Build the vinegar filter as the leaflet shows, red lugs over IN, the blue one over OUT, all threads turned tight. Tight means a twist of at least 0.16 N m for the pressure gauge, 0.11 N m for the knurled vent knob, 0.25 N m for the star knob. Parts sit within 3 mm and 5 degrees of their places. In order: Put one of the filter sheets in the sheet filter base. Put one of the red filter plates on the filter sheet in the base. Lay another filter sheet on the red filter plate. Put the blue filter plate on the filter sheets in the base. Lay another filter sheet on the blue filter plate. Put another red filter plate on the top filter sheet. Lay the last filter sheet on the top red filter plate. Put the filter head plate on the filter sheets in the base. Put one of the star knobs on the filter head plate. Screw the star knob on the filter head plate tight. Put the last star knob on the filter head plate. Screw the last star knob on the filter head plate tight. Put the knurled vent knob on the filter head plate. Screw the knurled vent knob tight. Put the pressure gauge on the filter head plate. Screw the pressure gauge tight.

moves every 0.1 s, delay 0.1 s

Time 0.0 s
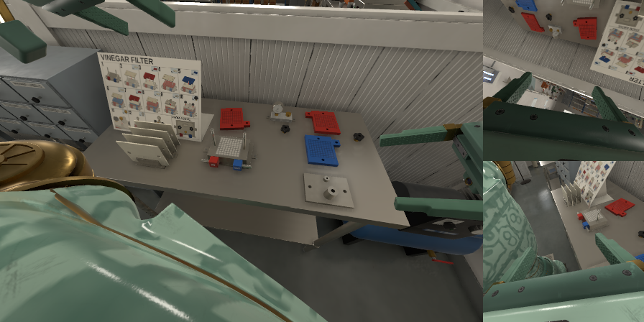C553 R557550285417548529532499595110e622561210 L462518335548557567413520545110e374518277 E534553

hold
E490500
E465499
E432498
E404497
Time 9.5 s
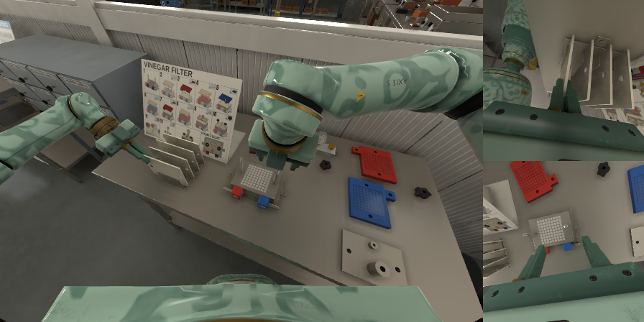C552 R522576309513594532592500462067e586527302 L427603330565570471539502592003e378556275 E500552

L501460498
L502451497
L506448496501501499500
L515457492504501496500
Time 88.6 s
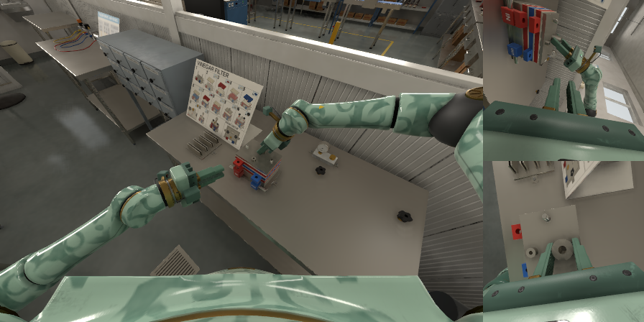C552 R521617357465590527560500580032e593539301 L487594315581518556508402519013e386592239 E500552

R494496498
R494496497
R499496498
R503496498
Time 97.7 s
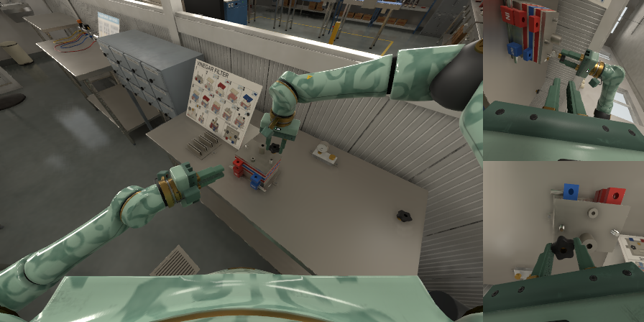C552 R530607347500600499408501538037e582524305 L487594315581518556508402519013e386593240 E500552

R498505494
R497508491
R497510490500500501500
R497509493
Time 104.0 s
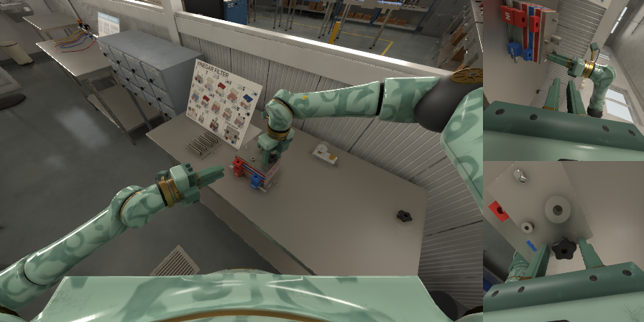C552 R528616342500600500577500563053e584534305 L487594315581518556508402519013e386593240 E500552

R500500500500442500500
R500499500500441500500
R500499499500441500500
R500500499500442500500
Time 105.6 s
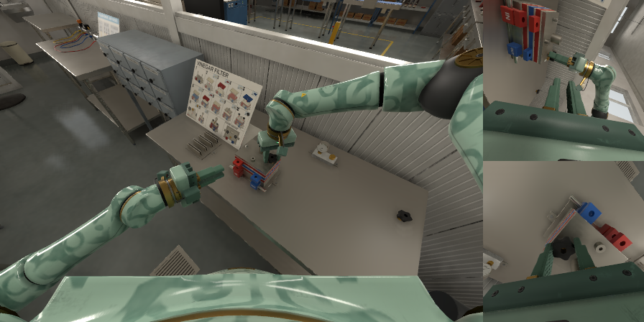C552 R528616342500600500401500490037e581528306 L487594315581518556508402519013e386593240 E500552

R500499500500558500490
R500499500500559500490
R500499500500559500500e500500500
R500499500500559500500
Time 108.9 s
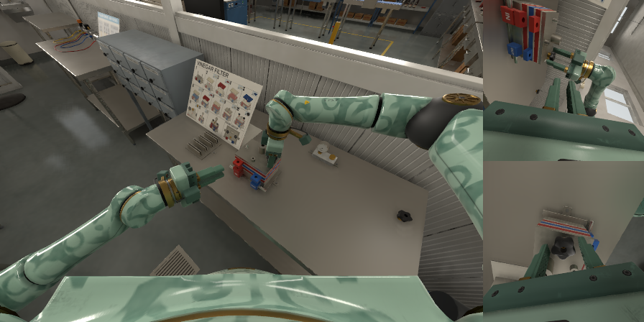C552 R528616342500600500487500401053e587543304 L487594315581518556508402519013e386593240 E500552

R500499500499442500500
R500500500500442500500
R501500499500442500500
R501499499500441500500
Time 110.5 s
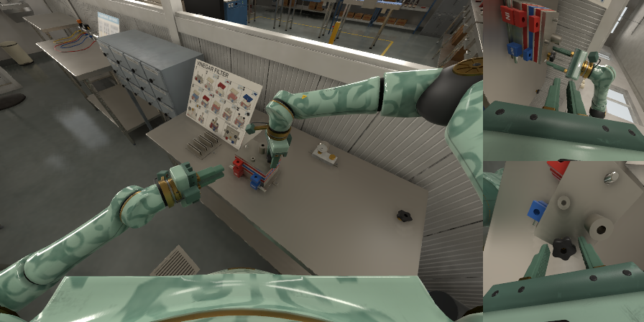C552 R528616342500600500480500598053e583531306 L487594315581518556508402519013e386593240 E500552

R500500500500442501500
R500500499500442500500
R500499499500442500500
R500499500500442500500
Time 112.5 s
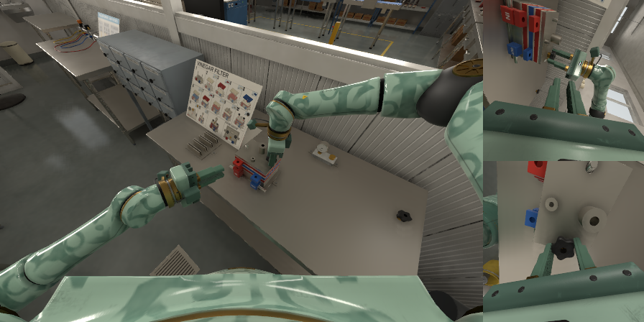C552 R528616342500600500527500596037e583531306 L487594315581518556508402519013e386593240 E500552

R500500500500559500500
R499500500500559500500
R499500500500558500500
R500500500500559500500
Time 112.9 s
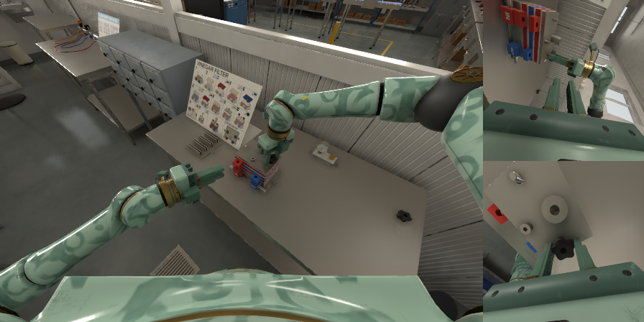C552 R528616342500600500591500541037e584534305 L487594315581518556508402519013e386593240 E500552

R500500500500558500500
R500500500500559499500
R499500500500559499500
R499500500500558500500
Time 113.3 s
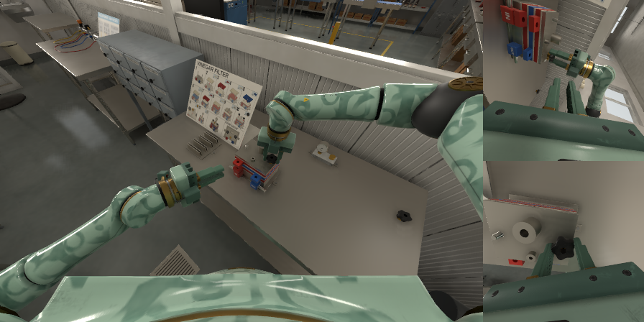C552 R528616342500600500590500456037e585537305 L487594315581518556508402519013e386593240 E500552

R499500500500558500500
R499500500500559500500
R499500500500558500500
R499500500500558500500
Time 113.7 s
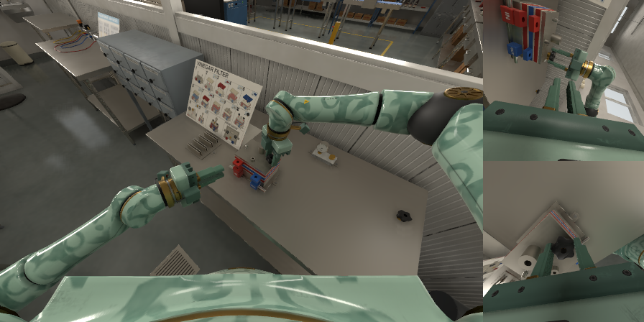C552 R528616342500600500525500403037e586541304 L487594315581518556508402519013e386593240 E500552

R499500500500558500500
R499500500500554501500e501506499
R499499500500534501500
R499499500500512500500
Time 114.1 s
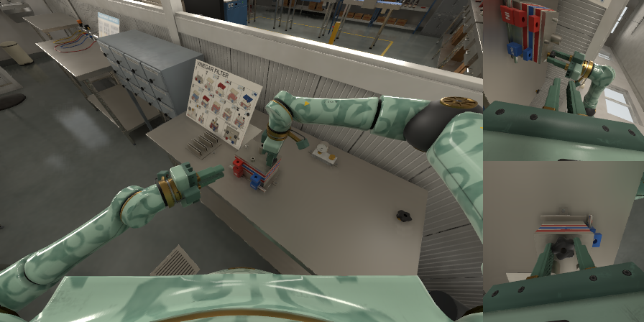C552 R528617342500600500448500415037e587545304 L487594315581518556508402519013e386593240 E500552

R499499500500502500500
hold
hold
hold
R499499500500496500515
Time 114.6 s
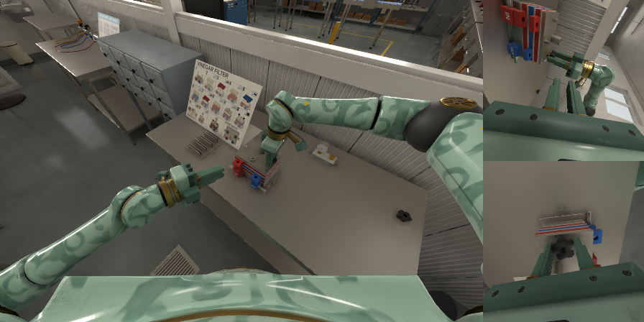C552 R528617342500600500444500417037e587545304 L487594315581518556508402519013e386593240 E500552

R499499500500476500500
R500500500500454500500
R500500499500443500500
R500499500500441501500
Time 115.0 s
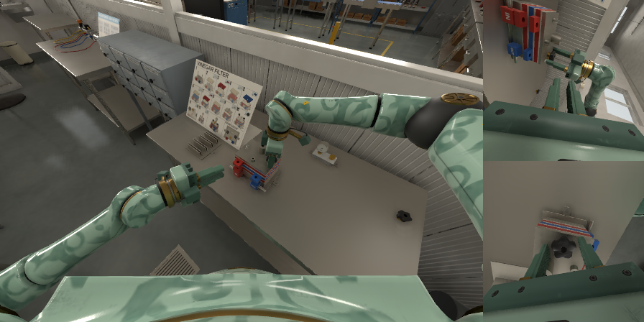C552 R528617343500600500486500401052e587543304 L487594315581518556508402519013e386593240 E500552

R500500500500442501500
R501500500500442500500
R501500499500442500500
R500499499500442500500
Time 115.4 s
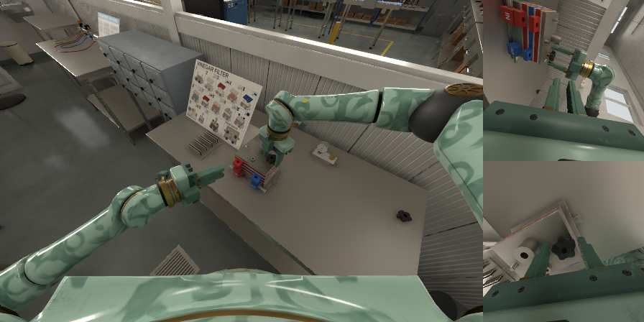C552 R528617343500600500567500426052e586540305 L487594315581518556508402519013e386593240 E500552

R500499499500442500500
R500499500500441500500
R500500500500442500500
R500500500500442501500
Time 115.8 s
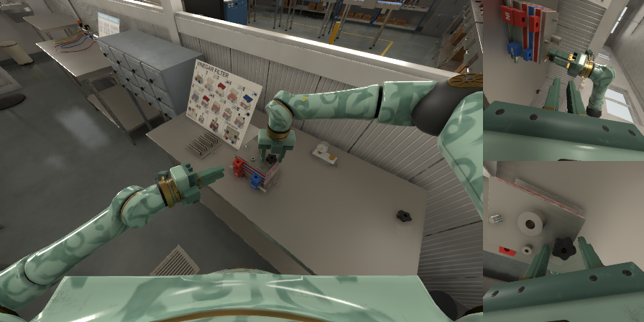C552 R528616343500600500600500503052e584536305 L487594315581518556508402519013e386593240 E500552

R500499499500442501500
R501499499500442500500
R500500500500441500500
R500500500500442500500
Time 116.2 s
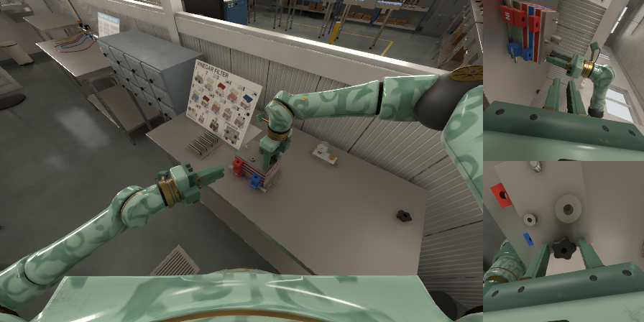C552 R528617342500600500562500578052e584533305 L487594315581518556508402519013e386593240 E500552

R500499500500442501500
R500499499500442501500
R500500499500442500500
R500500500500442500500
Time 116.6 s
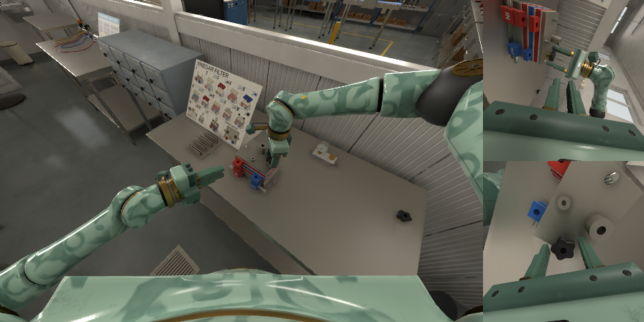C552 R528617342500600500480500598052e583531306 L487594315581518556508402519013e386593240 E500552

R500499500500442500500
R500499500500442500500
R500500499500442500500
R501500499500442500500
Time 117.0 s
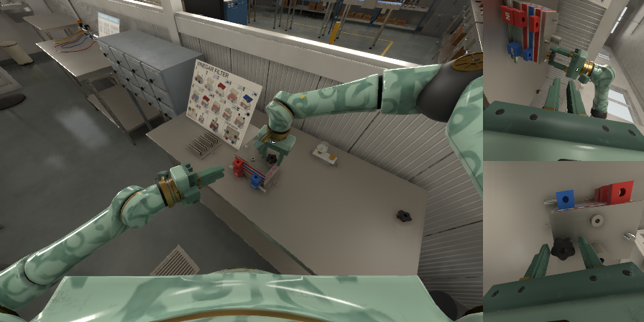C552 R528617343500600500412500548052e582529306 L487594315581518556508402519013e386593240 E500552

R500499500500442500500
R500499500500446500500
R500500500499466500500
R500500499499491500460
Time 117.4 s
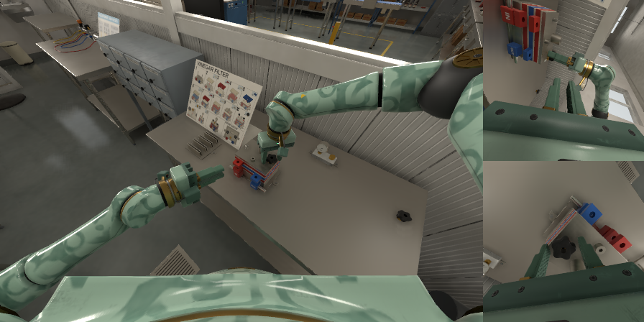C552 R528616343500600500405500470052e581528306 L487594315581518556508402519013e386593240 E500552

R500500499500522500460
R500500499500546500462
R500500499500557500500
R500500499500559499500
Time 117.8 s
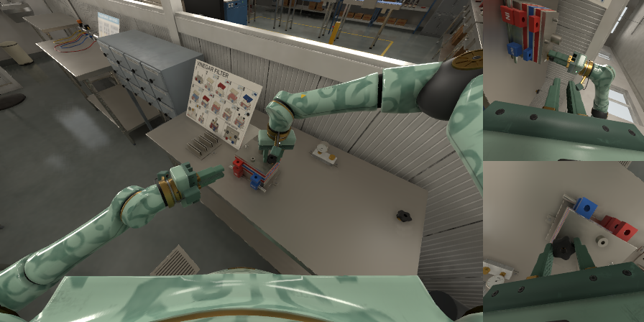C552 R528617343500600500401500510037e581529306 L487594315581518556508402519013e386593240 E500552

R500500499500559499500
R500500500500558500500
R500499500500558500500
R500499500500559500500
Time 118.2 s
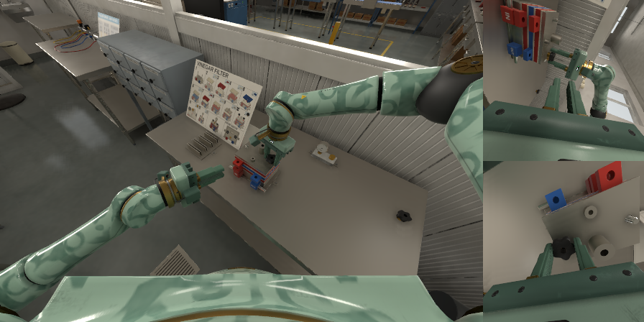C552 R528617343500600500444500583037e582530306 L487594315581518556508402519013e386593240 E500552

R499499500500559500500
R499499500500558500500e501503500
R499499500500558500500
R499499500500558500500
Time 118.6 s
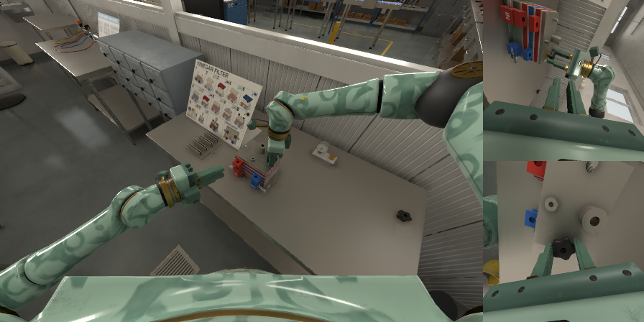C552 R528617342500600500528500596037e583532306 L487594315581518556508402519013e386592240 E500552

R499499500500558500500
R499499500500558500500
R499499500500558500500
R499499500500558500500
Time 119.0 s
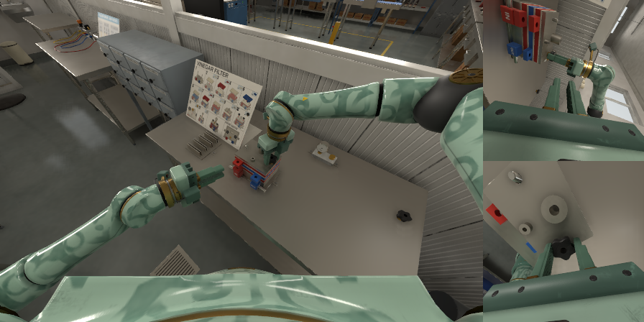C552 R528617342500600500591500542037e584534305 L487594315581518556508402519013e386593240 E500552

R499499500500559500500
R499499500500559499500
R499499500500558499500
R499499500500558500500e502504499
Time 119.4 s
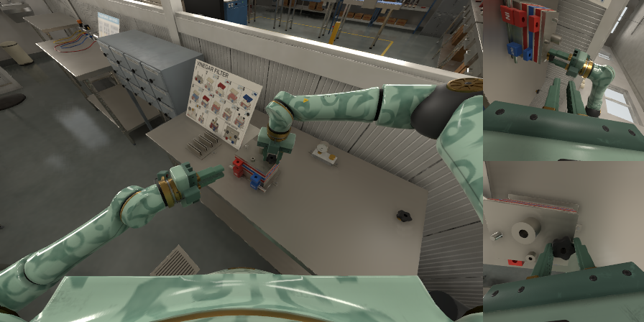C552 R528617342500600500590500457037e585538305 L487594315581518556508402519013e386593240 E500552

R499499500500558500500
R499499500500558500500
R499499500500559500500
R499499500500559500500
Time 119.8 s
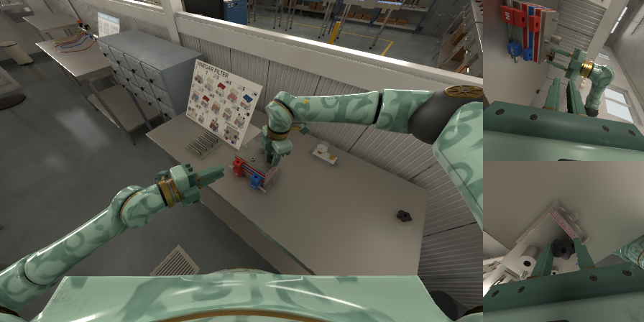C552 R528617342500600500525500403037e586540304 L487594315581518556508402519013e386593240 E500552

R499499500500558500500
R499499500500555500500
R499499500500534500500
hold
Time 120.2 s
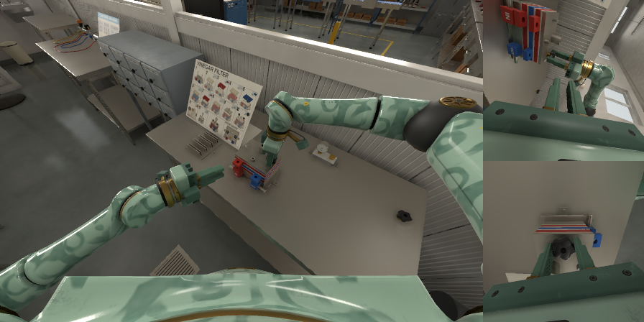C552 R528617342500600500448500415037e587545304 L487594315581518556508402519013e386593240 E500552

R499499500500502501500
hold
hold
hold
R499499500500496500515
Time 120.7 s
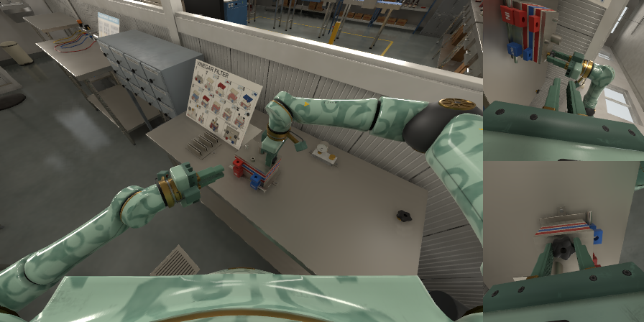C552 R528617342500600500444500417037e587545304 L487594315581518556508402519013e386593240 E500552

R499499500500476500500
R500499500500455501500
R500499500500446501500
R500499500500444500500
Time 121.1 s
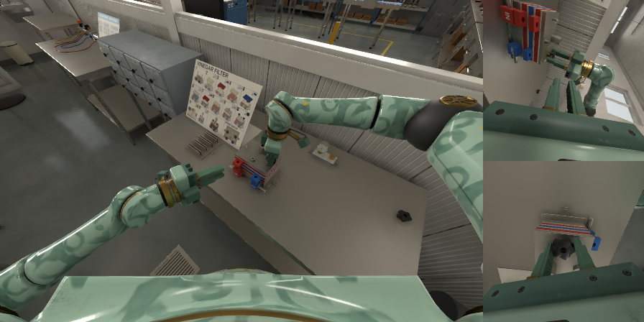C552 R528617342500600500474500403037e587544304 L487594315581518556508402519013e386593240 E500552

R500500500500444500500
R500500499500443500500
R500499499500444500500
R501500499500445500500
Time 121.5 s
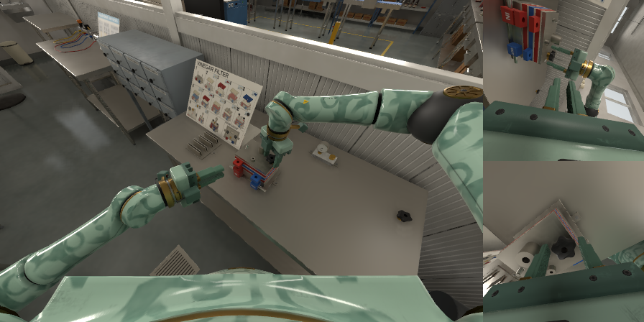C552 R528617343500600500555500417052e586540305 L487594315581518556508402519013e386593240 E500552

R500500500500444500500
R500499500499443500500
R500499500500444500500
R500499499500444501500
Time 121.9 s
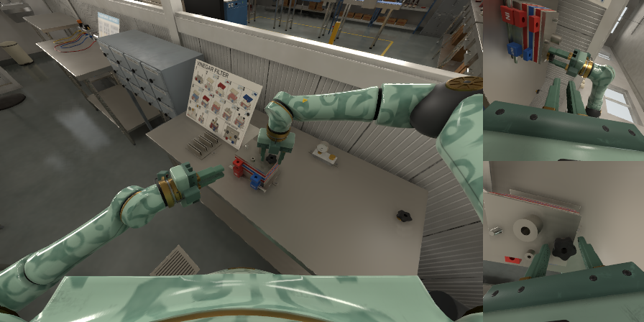C552 R528617342500600500599500485052e584537305 L487594315581518556508402519013e386593240 E500552

R501500499500444501500
R501499500500444500500
R500500500500444500500
R500500500500444500500
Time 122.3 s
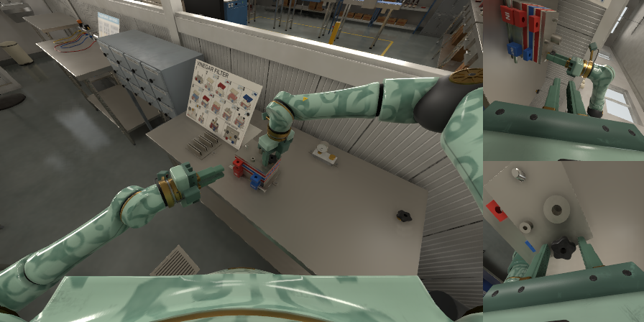C552 R528617342500600500577500563052e584534305 L487594315581518556508402519013e386593240 E500552

R500500500500444500500
R500499499500444500500
R500499499500444500500
R500499500500444501500
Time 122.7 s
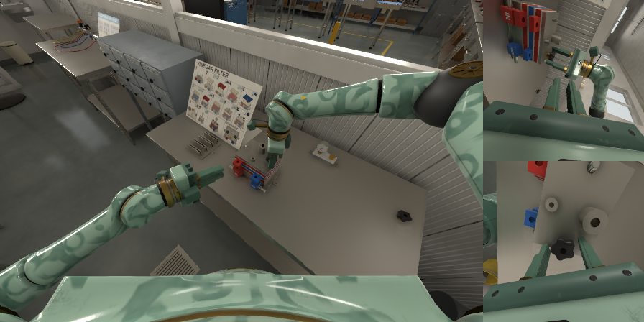C552 R528617342500600500505500600052e583532306 L487594315581518556508402519013e386593240 E500552

R500500500500445500500
R500500500500444500500
R500499499499443500500
R501499499499447500500
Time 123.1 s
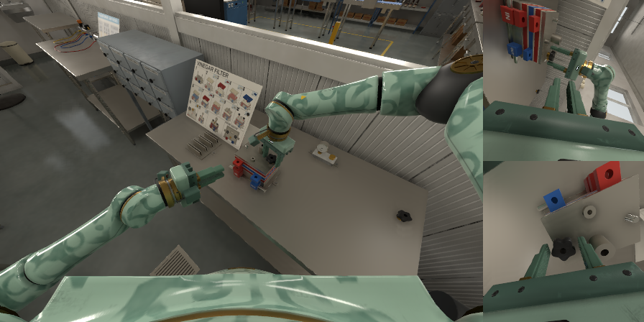C552 R528617343500600500429500571052e582530306 L487594315581518556508402519013e386593240 E500552

R500500500500467500500
hold
hold
hold
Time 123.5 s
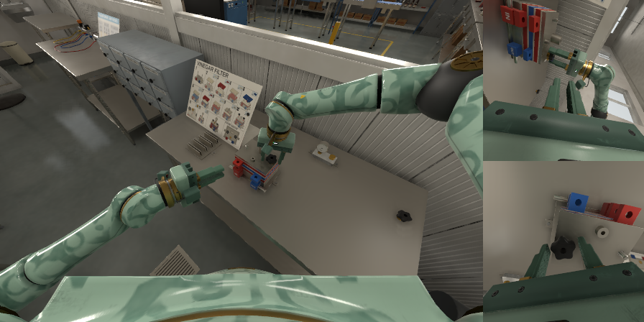C552 R528617343500600500404500527052e581529306 L487594315581518556508402519013e386593240 E500552

R500499499500500500460
R500499499500500500460
R500499500500500500460
R500499500500500500490
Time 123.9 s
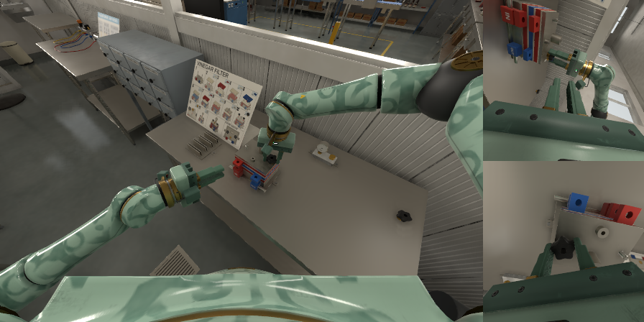C552 R528617342500600500404500528038e581529306 L487594315581518556508402519013e386593240 E500552

R500499500500512500490
R500500500500534500490
R500500500500548500500
R500500500500553500500
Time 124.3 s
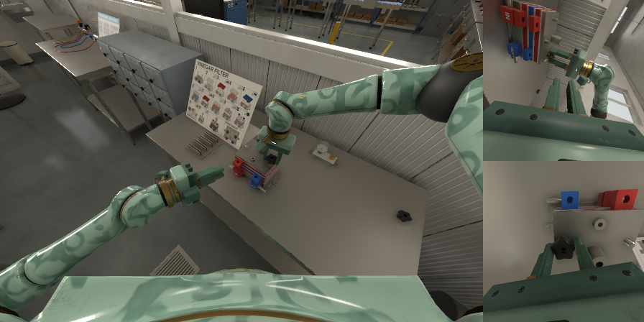C552 R528617342500600500418500557037e581529306 L487594315581518556508402519013e386593240 E500552

R500500500500554500500
R500500500500554500500
R500500500500554500500e500500500
R500500500500554499500
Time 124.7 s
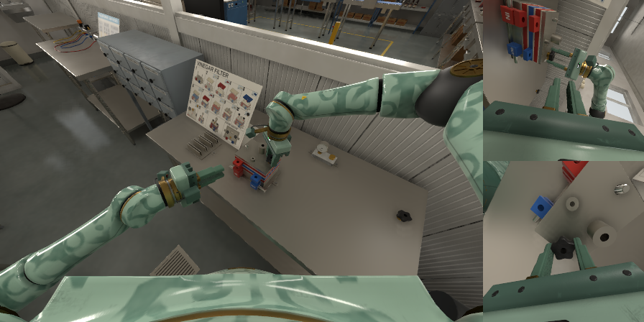C552 R528617342500600500483500599037e583531306 L487594315581518556508402519013e386593240 E500552

R500500500500554499500
R500499500500554500500
R500499500500555500500
R500499500500554500500
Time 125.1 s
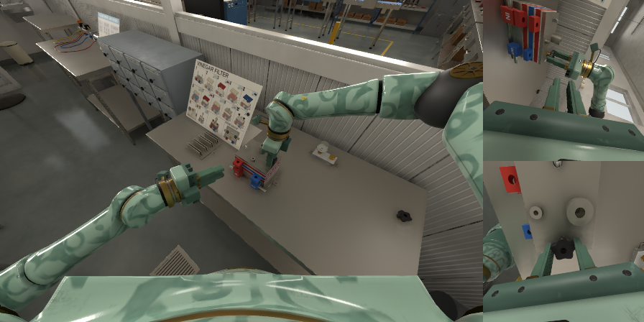C552 R528617342500600500560500580037e583532305 L487594315581518556508402519013e386593240 E500552

R500499500500554500500
R500499500500553500500
R500499500500547500500
R500499500500535500500
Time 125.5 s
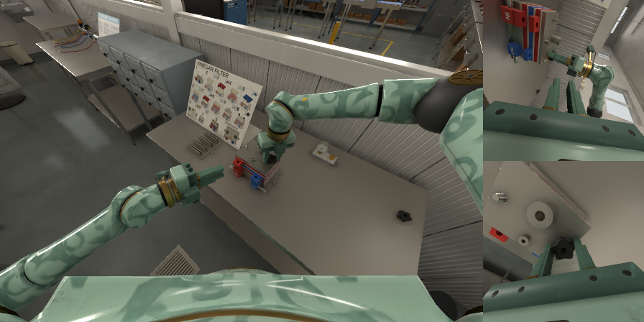C552 R528617342500600500599500514037e584535305 L487594315581518556508402519013e386593240 E500552

R499499500500525500500
R499499500500522500500
R499499500500523500500
R500499500500522500500
